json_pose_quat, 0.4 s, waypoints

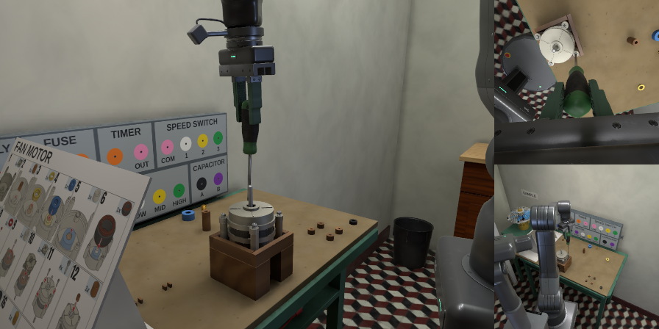R 513 27 314, -2 -6 -100, 86 -51 1, 32. Base. Camera 243 608 381, 41 -88 -24, -91 -42 -1
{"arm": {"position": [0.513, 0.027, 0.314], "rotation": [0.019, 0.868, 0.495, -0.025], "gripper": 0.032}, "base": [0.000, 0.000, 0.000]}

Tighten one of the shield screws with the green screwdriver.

{"arm": {"position": [0.514, 0.028, 0.319], "rotation": [0.019, 0.882, 0.469, -0.024], "gripper": 0.024}}
